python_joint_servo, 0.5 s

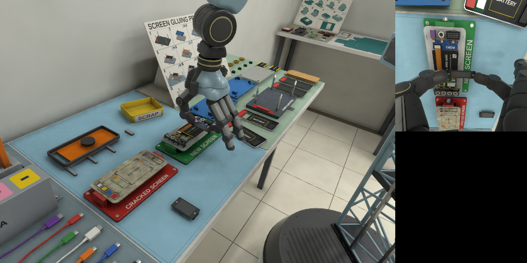R joints 19 49 13 114 -27 21 -125, 640 -87 868, 0 0 -100, -77 64 0, 48, tips 0 -37 160, 30 111 168, 0 35 161, -30 111 167. Torso joints 624. Camera 740 553 1285, -12 -82 -56, -99 8 10
arm.servo_j([0.334, 0.848, 0.223, 1.984, -0.478, 0.360, -2.186])
arm.gripper.move(0.048)
arm.move_thumb(0.000, -0.037, 0.160)
arm.move_index(0.030, 0.111, 0.168)
arm.move_middle(0.000, 0.035, 0.161)
arm.move_ring(-0.030, 0.111, 0.167)
torso.move(0.624)

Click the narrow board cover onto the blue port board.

arm.servo_j([0.442, 0.868, 0.228, 1.962, -0.497, 0.366, -2.276])
arm.gripper.move(0.033)
arm.move_thumb(0.000, -0.036, 0.159)
arm.move_middle(0.000, 0.032, 0.160)
